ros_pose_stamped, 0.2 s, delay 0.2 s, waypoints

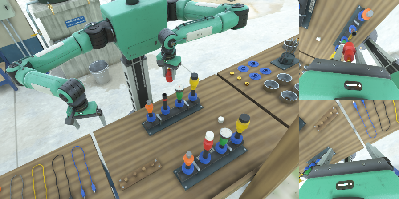R 490 -463 321, 1 1 -100, -41 -91 -1, 108. L 436 -20 344, 0 0 -100, -89 -45 0, 38. Base. Camera 1093 -414 983, -64 26 -72, 48 87 -11
right_pose: {position: {x: 0.4902, y: -0.4630, z: 0.3215}, orientation: {x: -0.977, y: 0.212, z: -0.002, w: 0.004}}
right_gripper: {position: 0.1081}
left_pose: {position: {x: 0.4362, y: -0.0196, z: 0.3444}, orientation: {x: -0.852, y: 0.523, z: 0.003, w: 0.000}}
left_gripper: {position: 0.0384}
base: {forward: 0.0000, left: 0.0000, turn_left: 0.000}

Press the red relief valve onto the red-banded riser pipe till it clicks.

right_pose: {position: {x: 0.4903, y: -0.4623, z: 0.3216}, orientation: {x: -0.977, y: 0.212, z: -0.006, w: -0.002}}
left_pose: {position: {x: 0.4314, y: -0.0510, z: 0.2909}, orientation: {x: -0.859, y: 0.512, z: 0.000, w: -0.003}}
left_gripper: {position: 0.0297}
base: {forward: 0.0000, left: -0.0004, turn_left: 0.000}
